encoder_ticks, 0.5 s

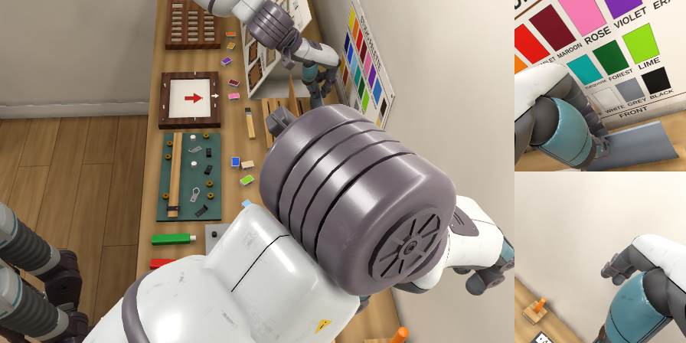R joints 26 75 20 111 76 -95 15, 518 -571 541, 0 0 -100, 100 0 0, 119, tips 21 -14 152, 30 130 154, 6 130 155. L joints 89 38 -108 89 -143 48 -98, 805 143 123, 10 -3 -99, -99 -1 -10, 0, tips 21 -50 153, 25 -67 155, 8 -54 90. Torso joints 565. Base. Camera 285 -734 988, 25 60 -76, 94 -34 4
2339,2897,2272,3314,2918,965,2224,119,21,-14,152,30,130,154,6,130,155,3066,2476,819,3063,418,2596,927,0,21,-50,153,25,-67,155,8,-54,90,565,0,0,2048

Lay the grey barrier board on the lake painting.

2339,2897,2274,3315,2918,964,2224,119,21,-14,152,30,130,154,6,130,155,3127,2495,820,3107,476,2629,898,0,25,-81,139,31,-36,140,8,-54,84,564,0,0,2048
